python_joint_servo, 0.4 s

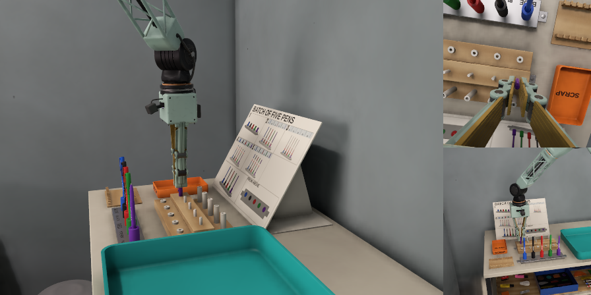R joints 45 55 79 0 46 44, 687 -652 888, 0 0 -100, 100 1 0, 10. Torso joints 152. Camera -449 -431 1223, 94 -28 -21, -29 -96 -1
arm.servo_j([0.781, 0.954, 1.384, 0.000, 0.804, 0.776])
arm.gripper.move(0.010)
torso.move(0.152)

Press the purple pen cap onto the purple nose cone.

arm.servo_j([0.781, 0.942, 1.385, 0.000, 0.815, 0.776])
arm.gripper.move(0.000)
